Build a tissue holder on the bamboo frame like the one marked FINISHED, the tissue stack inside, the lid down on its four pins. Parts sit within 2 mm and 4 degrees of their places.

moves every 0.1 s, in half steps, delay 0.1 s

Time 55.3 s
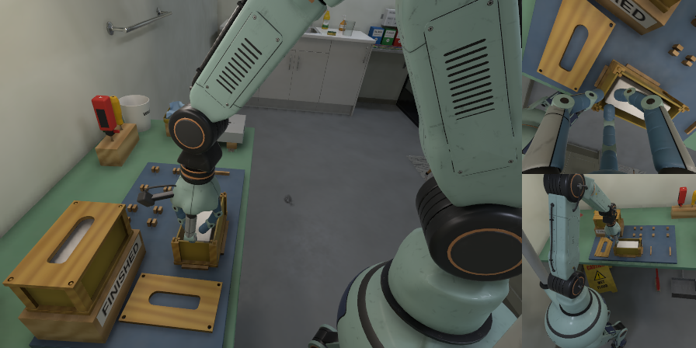C536 R473609347489599501503499600019t500483646i515509647m486509646e536482332

R500482500
R500490500
hold
hold
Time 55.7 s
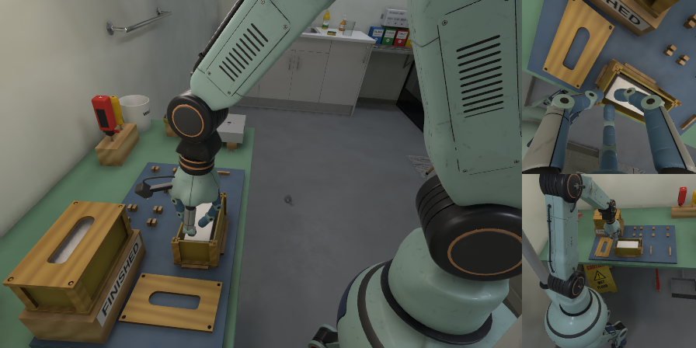C536 R473605347489599501504499600019t500483646i515509647m485509646e539480331

hold
Rt500497502i503501501m497502502
Rt500481506i516509505m483509505
Rt500458506i536521506m463521506
Rt500445500i548528500m452528500
Rt500453494i542524495m458524495
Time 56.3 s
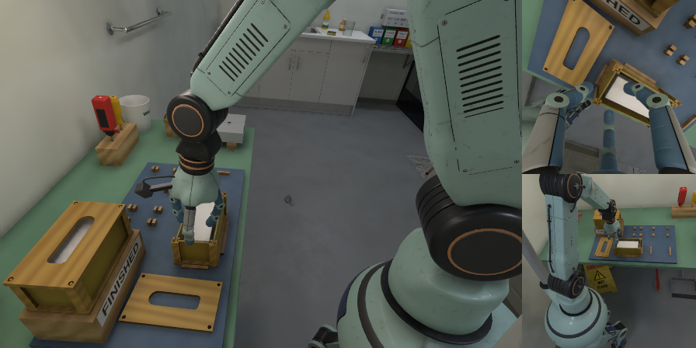C536 R473605347489599501504499600072t500454653i537521653m463522653e539480331

Rt500474493
hold
Rt500497499
Rt500499500
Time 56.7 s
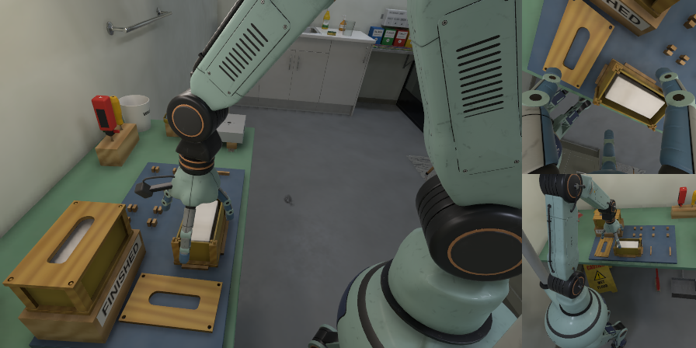C536 R473605347489599501504499600142t500419646i570540647m430540647e539480331

hold
hold
R500490500t500513500i490494500m510494500
R500480500
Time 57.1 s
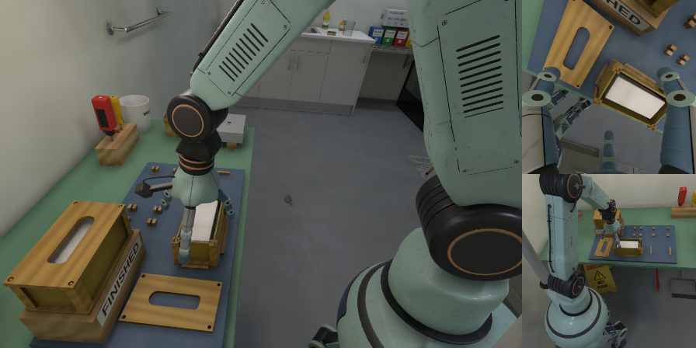C536 R473605347489599501504499600142t500418646i570541647m429541647e539480331

R500466500t500512500i491495500m510495500
R498454499t500507499i492495499m509495499
R498442499t500506500i491495500m509495500
R500432500t500505500i491495500m509494500
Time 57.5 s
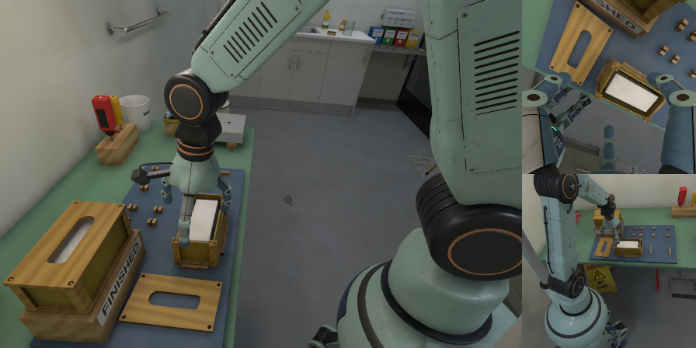C536 R473597347489599501504499600116t500434646i557533647m443533647e543478330

R500426500t500505500i490494500m510494500
R498426499t500507500i491495500m510494500
R498426496500500500500t500508500i490495500m510495500
R496426495t500508500i490494499m510494498
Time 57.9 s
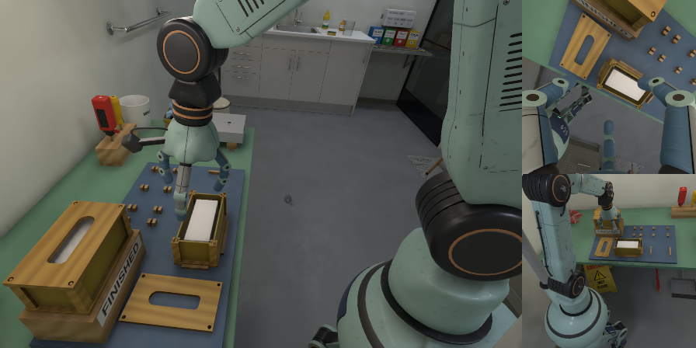C536 R473580347489599501504499600094t500441647i546527647m455526647e552474327

R495432494500500503500t500508500i490494495m510494494
R494444491t500508500i490494491m510494491
R495460486502502501500t500508500i495497494m505497494
R492476484502502501500t500512494i497498495m503499496
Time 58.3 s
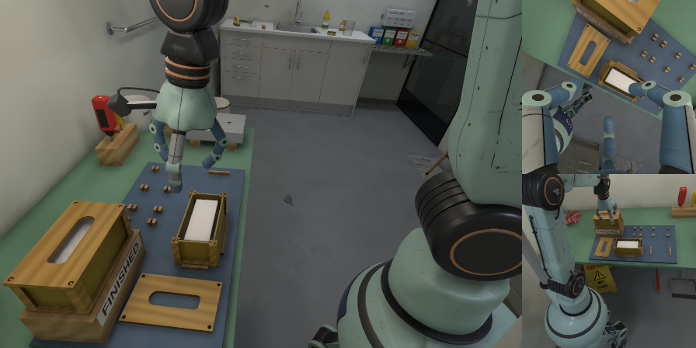C536 R472566345487599502504498600068t500451647i533519641m467519640e559472325

R490498483502502501500t500512491
R490520480501502498500t500507500i491495496m508495497
R490540480500502497500t500499501i500500499m499500500
R490554480500502497500t500502499i498499500m501499500
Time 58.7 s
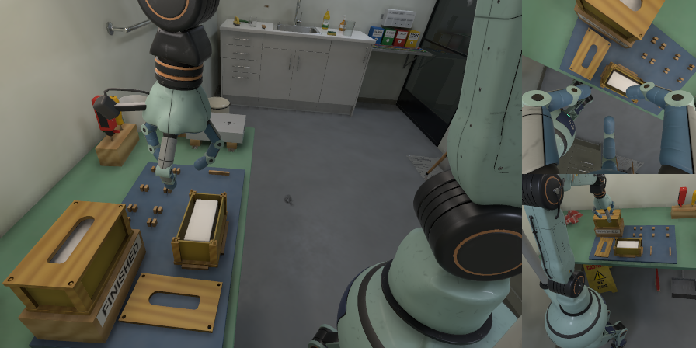C536 R470567341488599503506497600053t500462642i528516637m472516637e558472324

R492566481499502494500t500509494i493496497m507496497
R492570484499502494500t500501497i502501501m498501501
R492572487498502496500t500499498i504502501m497502501
R494572488498502496500
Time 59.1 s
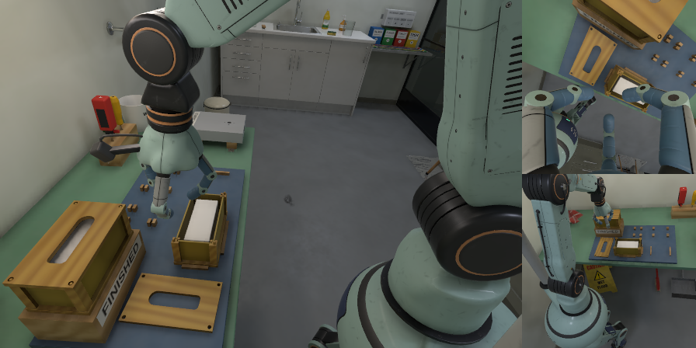C536 R468582337492600503507498600048t500466639i527515636m473515637e550475325

R496572489499502494500
R496574492499500494500
R496574492498500496500
R498574493498502496500
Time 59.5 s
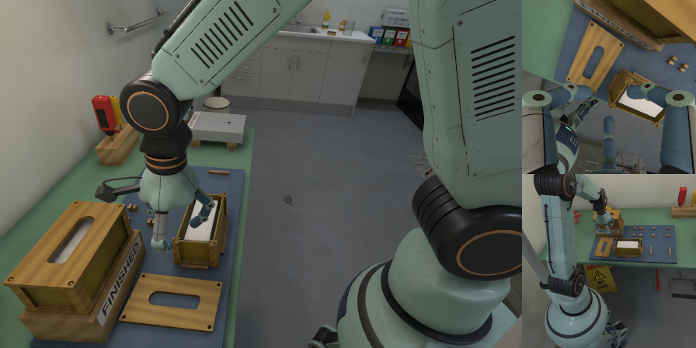C536 R467599335496600502508498600056t500464638i531518638m469518638e538480326

R498574493
R496574495500500497500
R498572496
R498570499
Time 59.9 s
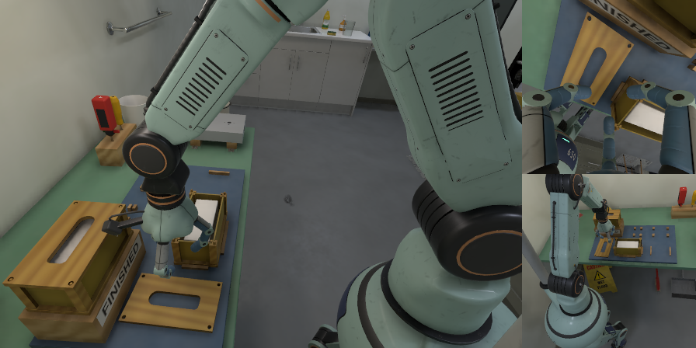C536 R467615333499600501508499600056t500464638i532518638m469518638e527487328

R500562500500500500500
R501552498
R500538500500500500500
R500528500
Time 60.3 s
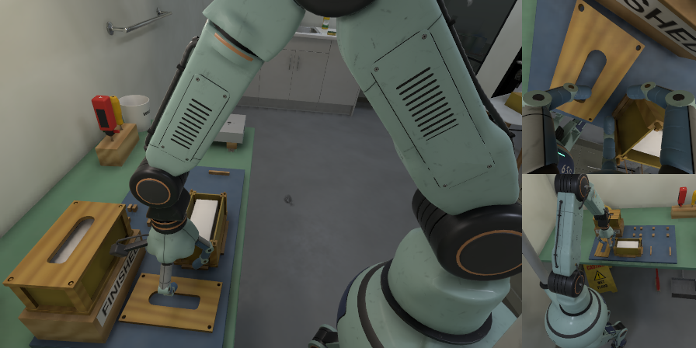C536 R467628333500600501508499600056t500464638i532518638m469518638e518494329

R500518500
R500512500
R500506500
R500504500
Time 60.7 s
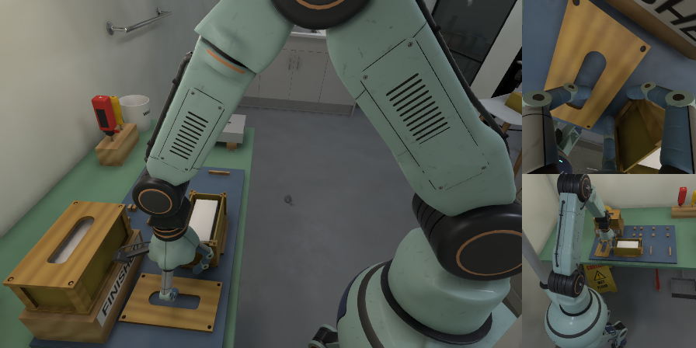C536 R466632333499600501508499600056t500464638i532518638m469518638e515496329

hold
hold
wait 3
R500504500500502500500
R501510498
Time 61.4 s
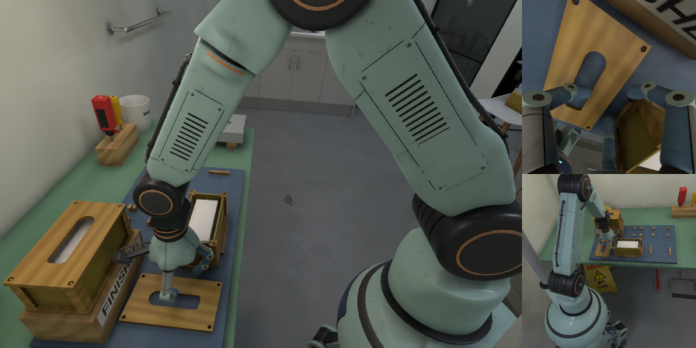C536 R467633333499600501509499600056t500464638i532518638m469518638e515497329

R501516498
R500520500
R500518500
R500512500
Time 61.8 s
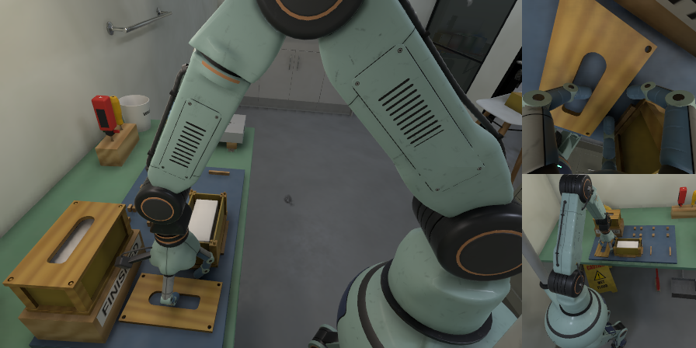C536 R467636333499600501509499600056t500464638i532518638m469518638e513499329

R500508500t500500499
hold
Rt500499500
Rt500499501m499501501
Rt500502500i495498496m504498496
R500512500t500505496
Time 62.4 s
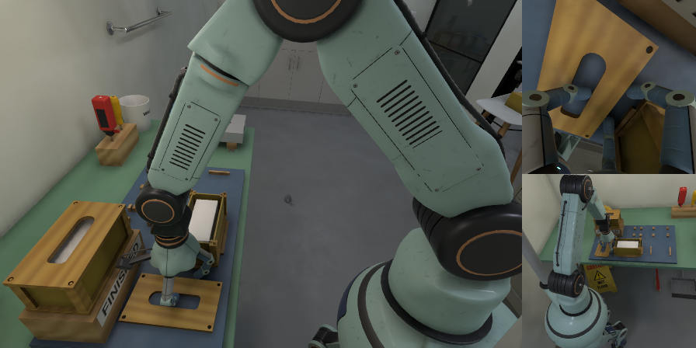C536 R467637333499600501509499600056t500464637i532518637m469518637e512499329

R502516501m504498496
Ri497498498m504498498
Rt500498503i501500500m504498499
R502508501t500498504m505497500
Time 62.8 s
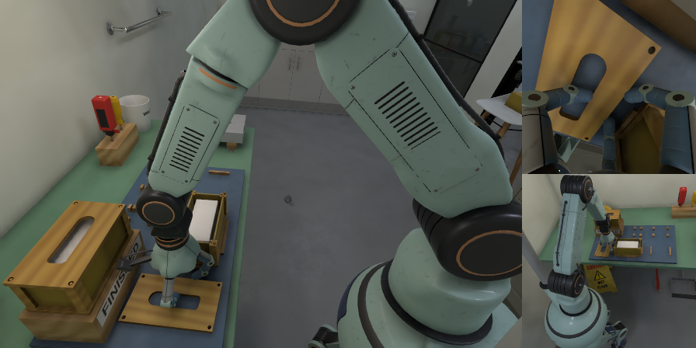C536 R467638332499600500509500600048t500467633i527516633m473516633e512500330

Rt500502503i497498499m502498499
Rt500505500i492495496m506496496
Rt500509499i488493494m509494494
hold
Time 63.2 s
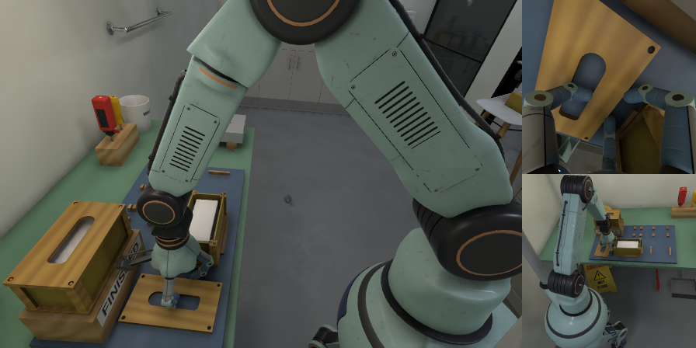C536 R467638332499600500509500600043t500466634i524515631m477515631e512500330

R500508503t500510497i492493496m508493496
Rt500511495i495493497m505493497
Ri496493498m504493498
R500506503
R502496501
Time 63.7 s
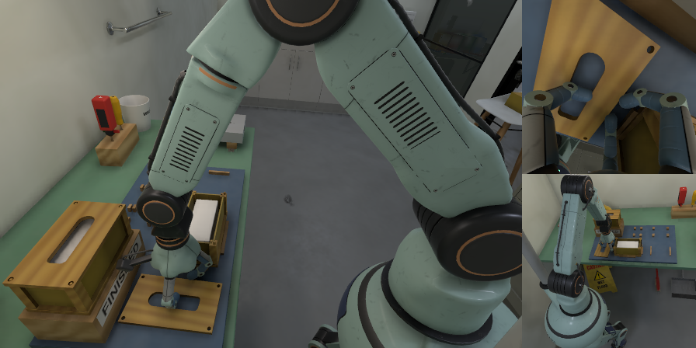C536 R467638332499600500509500600037t500466633i518514630m482514630e511500330

R502484501
R500476500i498492497m502492497
R500470500
R502454501500502500500
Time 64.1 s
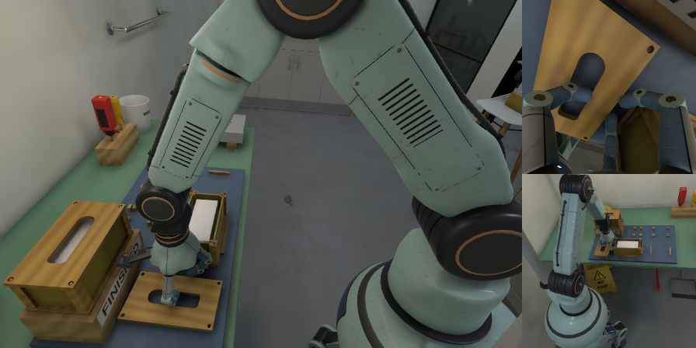C536 R467635333499600501509499600037t500466633i518514630m482514630e513498329

R503436502500504500500
R508416506500508500500i499491498m501492498
R514404511500514497500
R520400517500522497500
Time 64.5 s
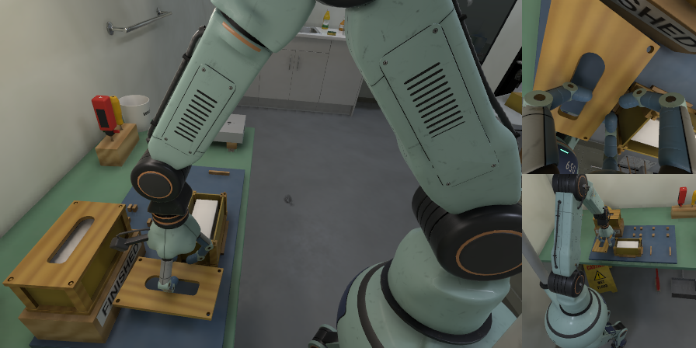C536 R468621333499600501513499599037t500466633i518514630m482514630e522490328

R523400522498530499500
R525402529500540500500
R528408536501550498500i500491497m500491498
R526422542500554497500
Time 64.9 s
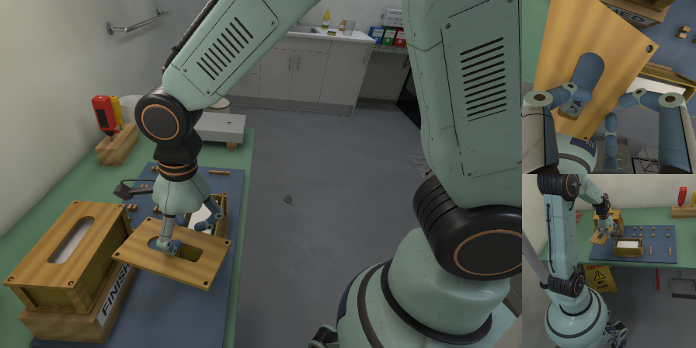C536 R474597339499600501539499592036t500466633i518513631m483513631e543478328

R523434545500558497500
R521452546501560496500
R519468544501560496500
R515484546501560498500
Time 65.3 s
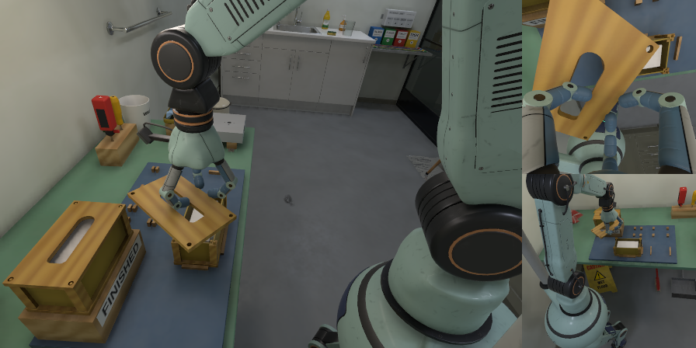C536 R479584349501600501575499566036t500466633i518513631m482513631e550475328

R513500545501558498500
R513520545502558497500
R512540544502558497500
R511568541501552498500
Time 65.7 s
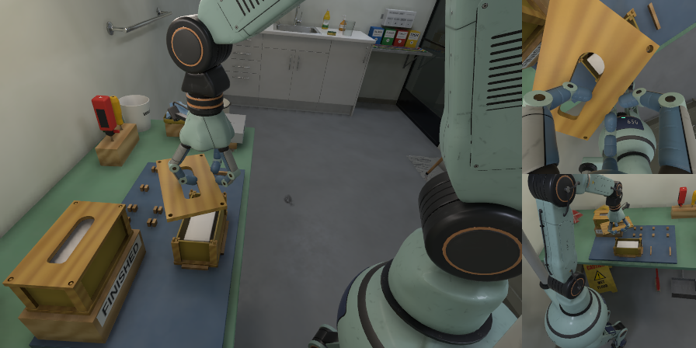C536 R482584358502600500595498532036t500466633i518513631m482513631e550476331

R512588534503542500500
R509592522503528500500
R504586511503516500500
R504572505502508501500
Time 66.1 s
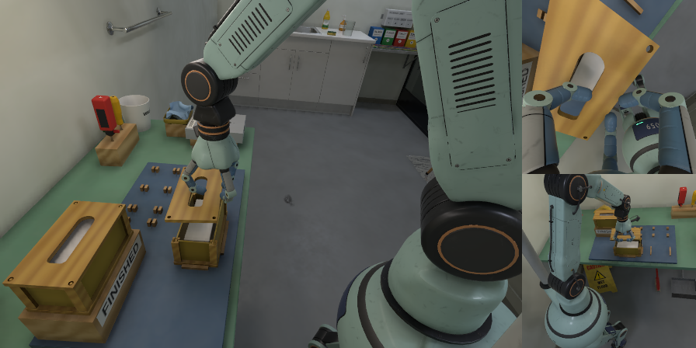C536 R484602366504600500600496499036t500466633i518513631m482513631e541481337

R500550503
R500528500500500500500
R501514498
R501506498
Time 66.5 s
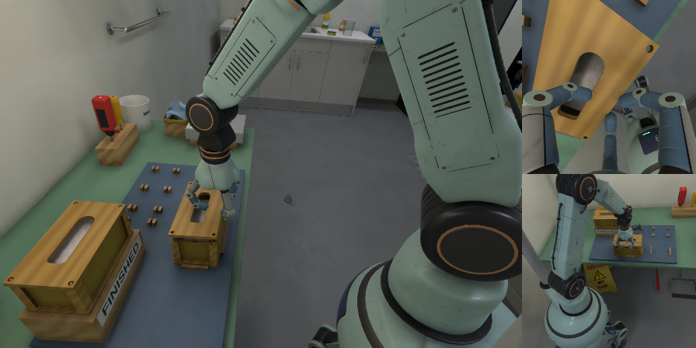C536 R485614366504600500600496496036t500466633i518513631m482513631e534485341

R500504500
hold
R500502500
hold
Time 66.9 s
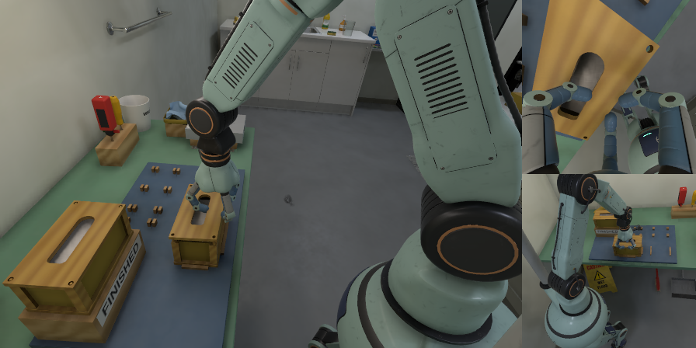C536 R485615366504600500600496496036t500466633i518513631m482513631e533486341

hold
hold
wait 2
R501500498499500504500
R501500498500500507500
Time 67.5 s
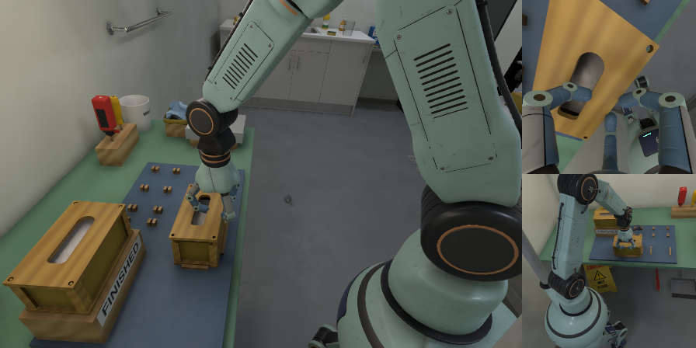C536 R485615366503600500600497496036t500466633i518513631m482513631e533486341

R502502501501500506500t500512494i501491498m499491498
R500506500
R500508500
R500506500
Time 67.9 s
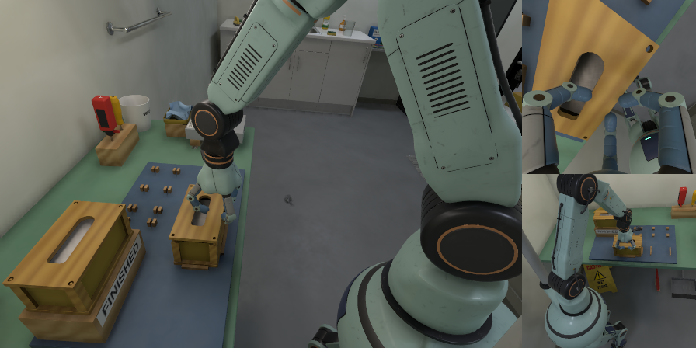C536 R485616366500600500600500496037t500466633i518513631m482513631e534485341

R500506500
R500508500
R500508500
R501506498
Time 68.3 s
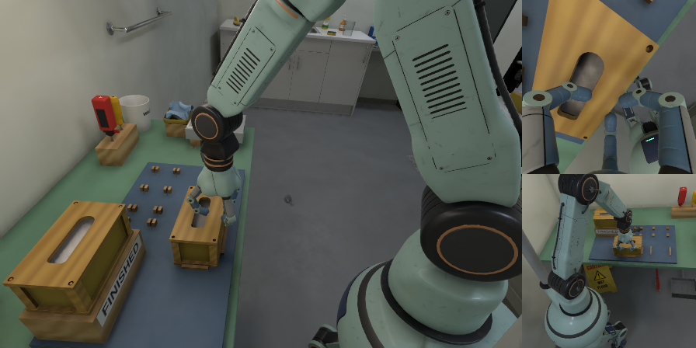C536 R485618366500600500600500496037t500466633i518513631m482513631e533486342

R501504498
R500502500
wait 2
Rt500506497i500497499m500497499
Rt500500501i499500500m501500500
Rt500498503i502501500m498501500
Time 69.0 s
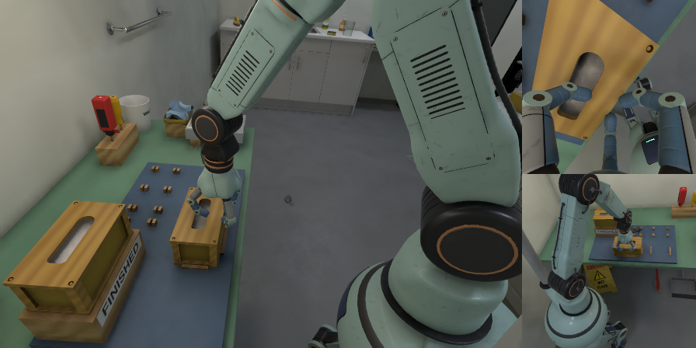C536 R485618366500600500600500496037t500466633i518513631m482513631e532487342

Rt500496505i504502500m496502500
Rt500493508i512506506m488506506
Rt500493507i512505507m488505507
Rt500497503i509503506
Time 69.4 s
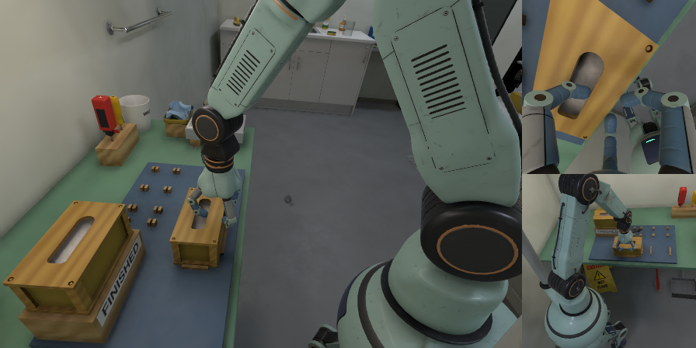C536 R485618366500600500600500496045t500462638i522515632m478515632e533486342

Rm495501502
Rt500503497
Rt500502497i501500500
R500498500t500501498
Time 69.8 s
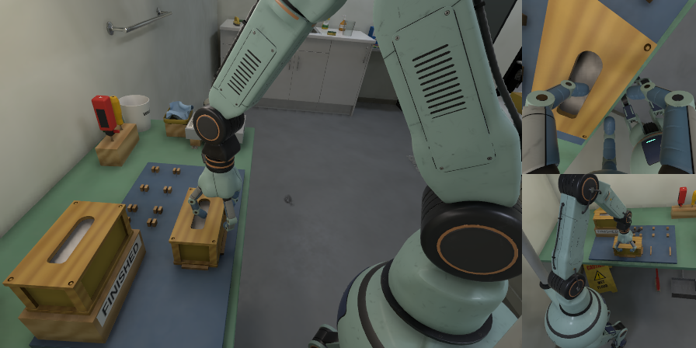C536 R485618366500600500600500496059t500460641i531518638m469519637e533486342

R500488500t500501500
R500476500t500500501
R501468498
R510454493504500505500
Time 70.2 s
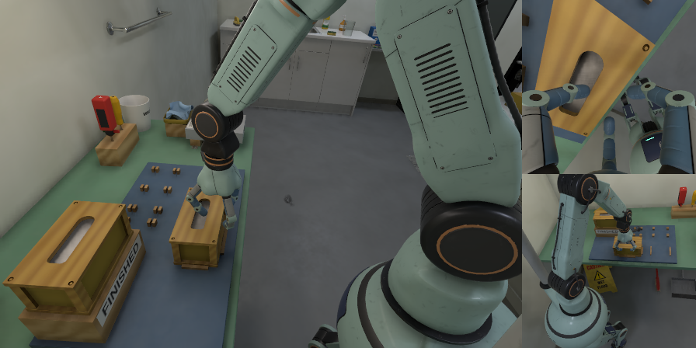C536 R485616366500600500600500496058t500462639i531518638m469519637e534485341

R529442485508500516500t500502498
R549434475515500526500
R565438467519500534500
R571446463519500537500
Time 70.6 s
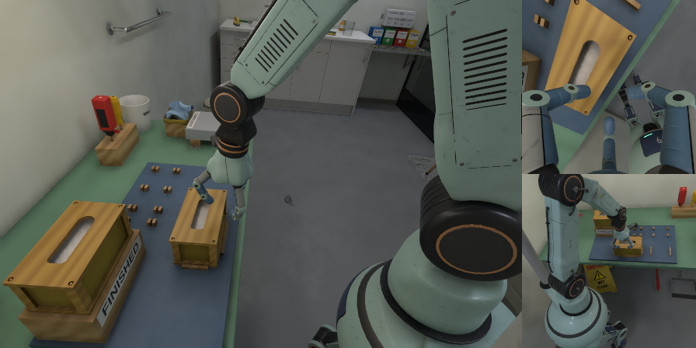C536 R490604363488599507599512496057t500463638i531518638m469519637e550476333

R561454469519500532500
R534474481511500518500
hold
hold
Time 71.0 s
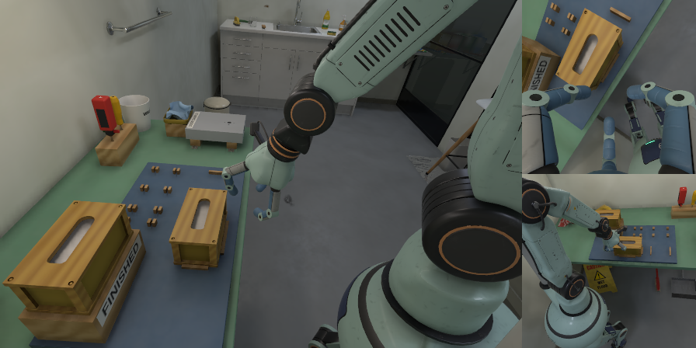C536 R502594357466592519594535499057t500464638i531518638m468519637e574470320

hold
hold
hold
hold
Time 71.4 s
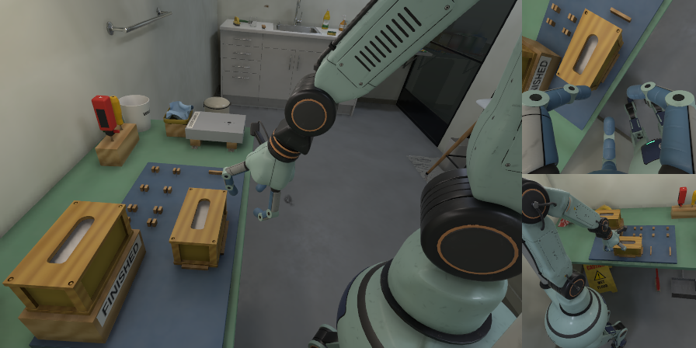C536 R502594357466592519594534499057t500464638i531518638m468519637e574470320

hold
hold
hold
hold
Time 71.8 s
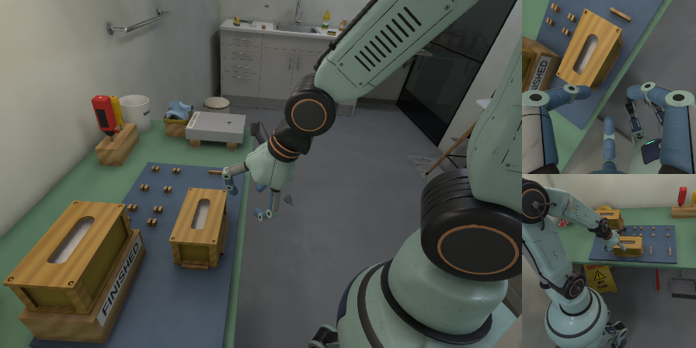C536 R502594357467592519594534499057t500464638i531518638m468519637e574470320

hold
hold
hold
hold
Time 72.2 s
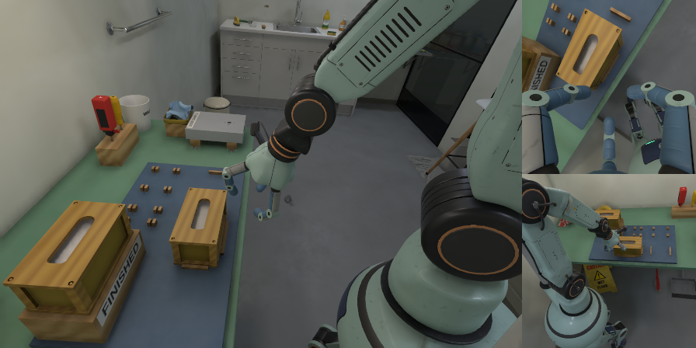C536 R502594357467592519594534499057t500464638i531518638m468519637e574470320

hold
hold
hold
hold
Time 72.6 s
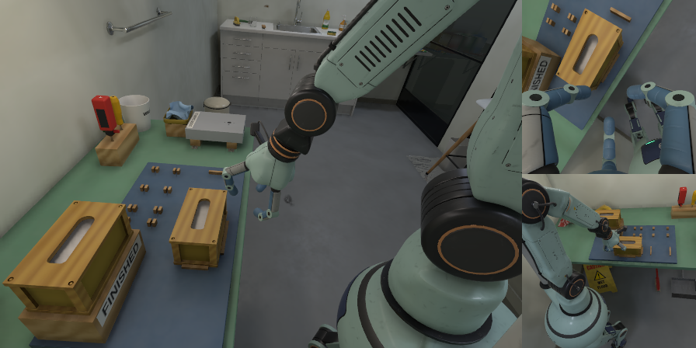C536 R502594357467592519594534499057t500464638i531518638m468519637e574470320

done
